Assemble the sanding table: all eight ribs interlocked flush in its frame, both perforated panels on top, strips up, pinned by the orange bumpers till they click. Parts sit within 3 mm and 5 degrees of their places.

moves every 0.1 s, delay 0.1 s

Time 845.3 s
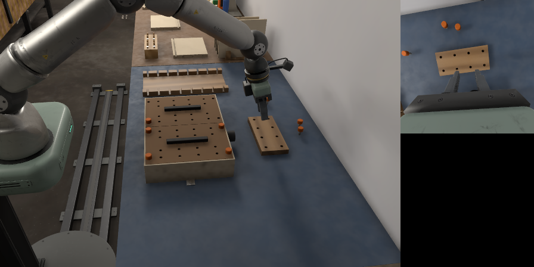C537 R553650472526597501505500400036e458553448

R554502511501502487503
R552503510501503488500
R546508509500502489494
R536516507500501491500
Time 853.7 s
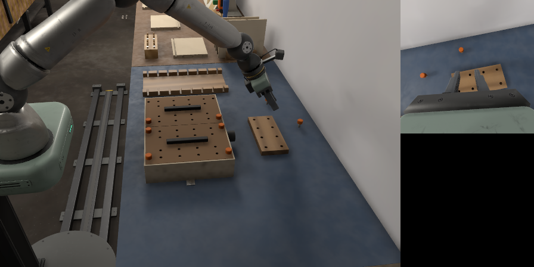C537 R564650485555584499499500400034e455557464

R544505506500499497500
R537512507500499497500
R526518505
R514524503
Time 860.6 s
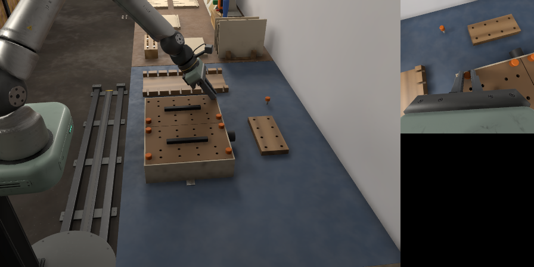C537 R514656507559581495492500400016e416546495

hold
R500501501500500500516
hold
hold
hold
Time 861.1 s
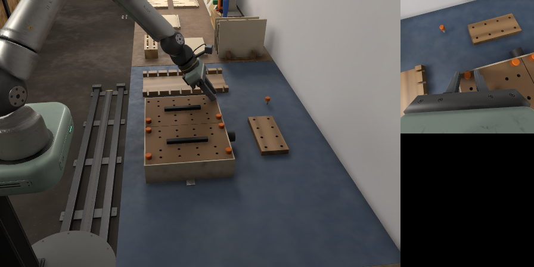C537 R514656508559581495492500400032e416546495

R501498501
R503492501
R508487502
R519485506500500501500
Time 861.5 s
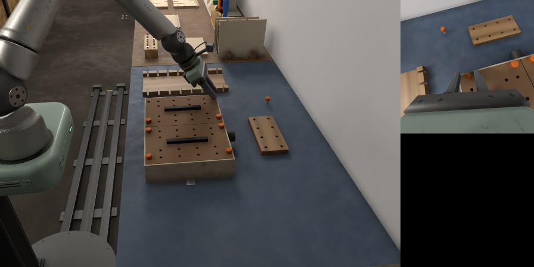C537 R515654508559581495492500400032e416545494

R531487511500500501505
R542493514500500501500
R548499516500500502497
R551501516e543527490
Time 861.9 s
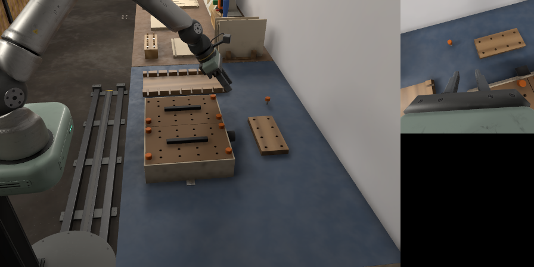C537 R530649513557582495492500400037e426547490

R550501517501500501500e541531491
R550502517501499501500
R549505517500499501500
R543510515500500501500
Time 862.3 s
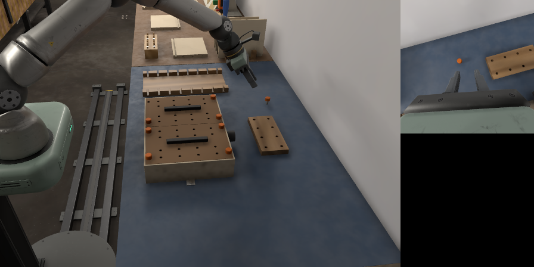C537 R553650520555583495492500400034e444562487

R534516512
R521523507
R510525504
R504520503
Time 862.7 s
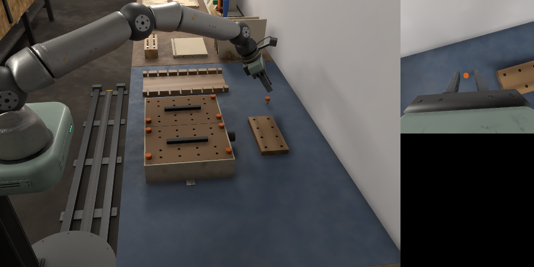C537 R565658524554584495491499400034e456584485

R501512501
R500505500
R500501500
hold
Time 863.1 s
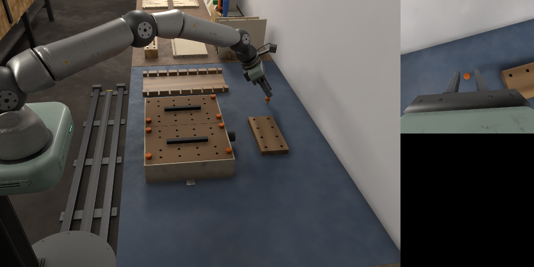C537 R566663525555584495492500400034e457589485

hold
R500506501
R500513502
R500514501
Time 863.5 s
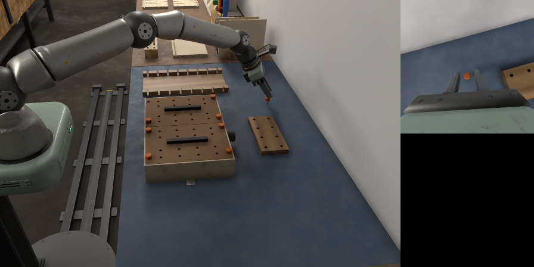C537 R566665525555584495492500400034e458590485

R500511501
hold
R500502500
R500500500500500500466
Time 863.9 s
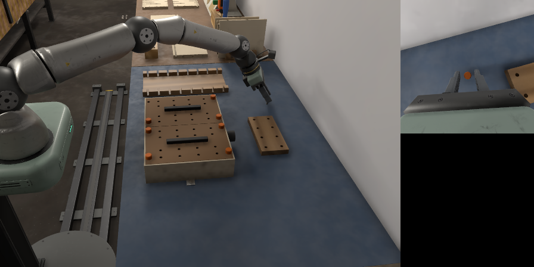C537 R566668525555584495492500400034e458593486

hold
hold
hold
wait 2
R500493499
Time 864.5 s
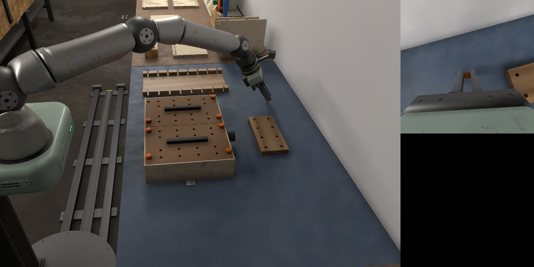C537 R566668525555584495492500400016e458593486

R500484499
R499470500
R498461500
R490459498
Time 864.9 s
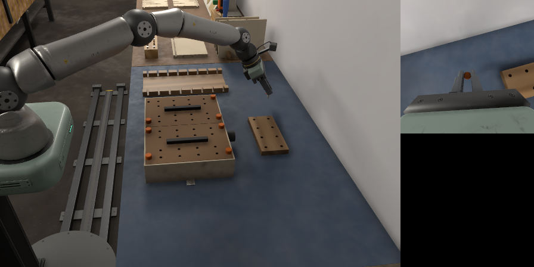C537 R566659525555584495492500400016e457588485

R481464496
R468475493500501500500
R456487490500502501500
R449495489
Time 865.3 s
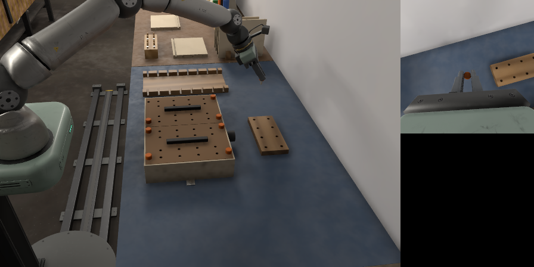C537 R555646523555584495491500400016e449568486

R447499487500502500500
R447501487
R447500488499502501500
R447500488499502501500
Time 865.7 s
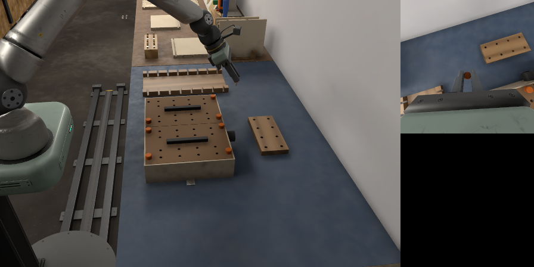C537 R531645517555584495489501401016e432549488

R447501488
R447501488500502500500
R447501488
R447500488499502500500
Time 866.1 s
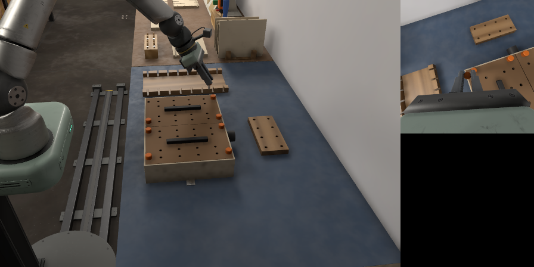C537 R507645512554584493486501401016e414538489

R447500488
R447501489499502500500
R448501488
R448501488500502500500
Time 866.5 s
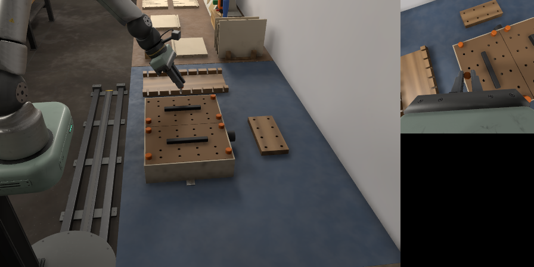C537 R483645507554584492484500401016e395532489

R449501489
R457505491499502500500
R467509493
R480510496
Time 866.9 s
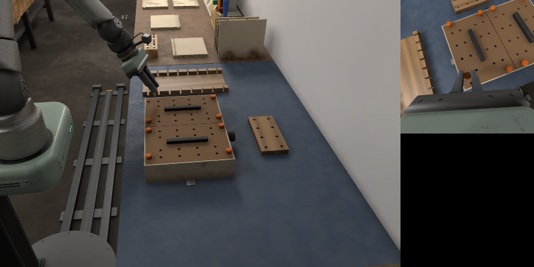C537 R463647502554583490482500402016e377529486

R491507498
R497504499
hold
hold
